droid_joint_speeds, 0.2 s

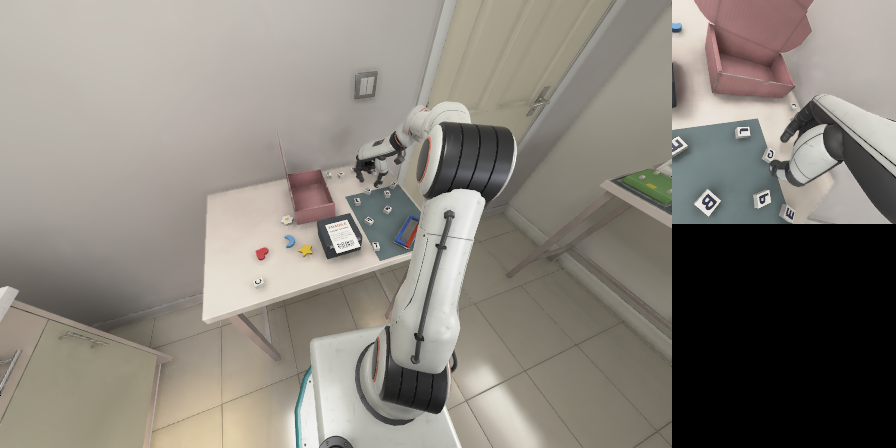R joints 22 27 86 23 67 -112, 693 -115 66, 6 -6 -100, 63 77 -1, 24, tips 22 35 177, 22 98 178, 9 62 105, -14 57 94, -30 55 85. Torso joints 430. Base. Camera 18 142 633, 64 -12 -76, -18 -98 0

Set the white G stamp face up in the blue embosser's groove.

[0.00, 0.06, 0.09, 0.12, -0.14, -0.11, 0.83, 0.000, 0.000, 0.000, 0.000, 0.000, 0.000, 0.000, 0.000, 0.000, 0.000, 0.000, 0.000, 0.000, 0.000, 0.000, 0.000, 0.000, 0.000, 0.00]
